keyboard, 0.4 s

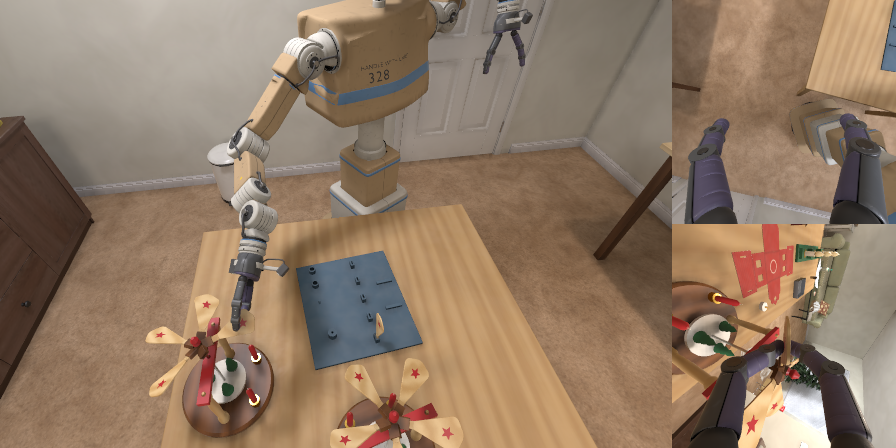R -228 661 362, -14 45 -88, 4 -89 -46, 0, tips 0 -6 145, 0 8 146. L 524 461 1143, 11 94 -33, -91 -3 -40, 126, tips 0 75 146, 0 -74 147. Base. Camera 920, -2 71 70, 100 3 0

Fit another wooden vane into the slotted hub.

R> a7 f2 s3
